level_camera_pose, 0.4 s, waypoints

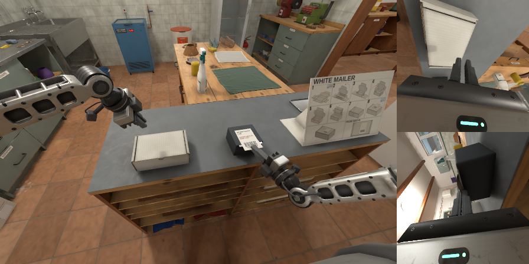R 222 464 356, -45 5 89, 1 100 -5, 0. L -203 360 395, 21 92 32, -25 -27 93, 10. Base. Head -10 46. Camera 541, 0 72 70, 100 0 0
R555616339455505589501600495000 L449590349521592532475473593010 B500500500 E500500

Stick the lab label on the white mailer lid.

R555615339455505589502600495000
